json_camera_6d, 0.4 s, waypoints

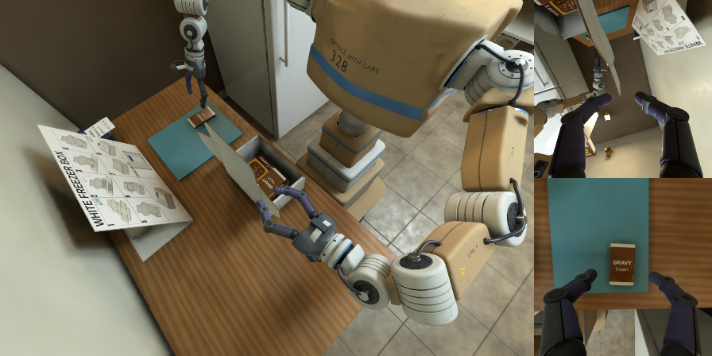R -263 -300 896, -19 62 76, -61 -68 40, 77, tips 0 -47 146, 0 47 147. L 9 43 506, -70 -53 47, -71 51 -48, 34, tips 0 25 146, 0 -25 146. Base. Camera 1574, -8 -45 -89
{"right": {"position": [-0.263, -0.300, 0.896], "rotation": [-0.766, 0.389, -0.512, -0.614, -0.679, 0.402], "gripper": 0.077, "thumb": [0.000, -0.047, 0.146], "index": [0.000, 0.047, 0.147]}, "left": {"position": [0.009, 0.043, 0.506], "rotation": [-0.018, 0.674, 0.739, -0.709, 0.512, -0.484], "gripper": 0.034, "thumb": [0.000, 0.025, 0.146], "index": [0.000, -0.025, 0.146]}, "base": [0.000, 0.000, 0.000]}

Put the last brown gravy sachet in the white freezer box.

{"right": {"position": [-0.268, -0.255, 0.973], "rotation": [-0.766, 0.388, -0.513, -0.613, -0.681, 0.400], "gripper": 0.077, "thumb": [0.000, -0.047, 0.146], "index": [0.000, 0.047, 0.147]}, "left": {"position": [0.009, 0.043, 0.506], "rotation": [-0.017, 0.674, 0.739, -0.710, 0.512, -0.484], "gripper": 0.034, "thumb": [0.000, 0.025, 0.146], "index": [0.000, -0.025, 0.146]}, "base": [0.000, 0.000, 0.000]}
